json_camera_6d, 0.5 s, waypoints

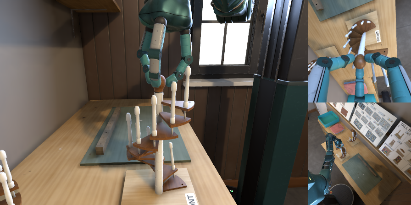R 10 -47 345, -12 97 21, 71 23 -67, 25, tips 0 -21 151, 18 10 152, -18 11 152. Base. Camera 337, -1 -96 -28
{"arm": {"position": [0.010, -0.047, 0.345], "rotation": [0.697, -0.074, 0.714, 0.708, 0.232, -0.667], "gripper": 0.025, "thumb": [0.000, -0.021, 0.151], "index": [0.018, 0.010, 0.152], "middle": [-0.018, 0.011, 0.152]}, "base": [0.000, 0.000, 0.000]}

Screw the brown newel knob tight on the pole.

{"arm": {"position": [0.009, -0.046, 0.345], "rotation": [-0.111, -0.152, 0.982, 0.994, -0.004, 0.112], "gripper": 0.028, "thumb": [0.000, -0.022, 0.151], "index": [0.020, 0.012, 0.152], "middle": [-0.019, 0.012, 0.151]}, "base": [0.000, 0.000, 0.000]}
